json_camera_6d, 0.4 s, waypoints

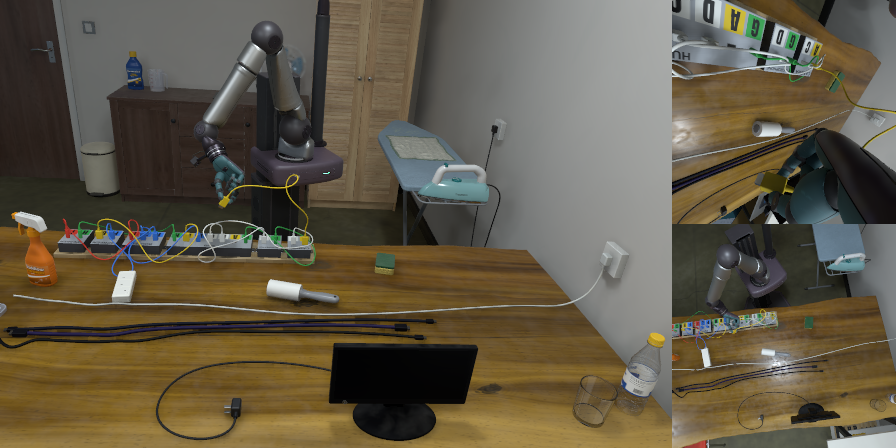R -337 -78 1563, 2 78 -63, 73 42 54, 6, tips 15 31 124, 16 61 125, 7 45 63, -10 43 56, -22 42 51. Base. Camera 1647, 7 -90 -43
{"arm": {"position": [-0.337, -0.078, 1.563], "rotation": [-0.680, 0.469, 0.564, 0.733, 0.418, 0.536], "gripper": 0.006, "thumb": [0.015, 0.031, 0.124], "index": [0.016, 0.061, 0.125], "middle": [0.007, 0.045, 0.063], "ring": [-0.010, 0.043, 0.056], "little": [-0.022, 0.042, 0.051]}, "base": [0.000, 0.000, 0.000]}

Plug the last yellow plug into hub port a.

{"arm": {"position": [-0.374, -0.076, 1.569], "rotation": [-0.517, 0.508, 0.689, 0.856, 0.304, 0.419], "gripper": 0.000, "thumb": [0.019, 0.066, 0.108], "index": [0.023, 0.027, 0.108], "middle": [0.006, 0.045, 0.063], "ring": [-0.010, 0.044, 0.056], "little": [-0.021, 0.041, 0.051]}, "base": [0.000, 0.000, 0.000]}
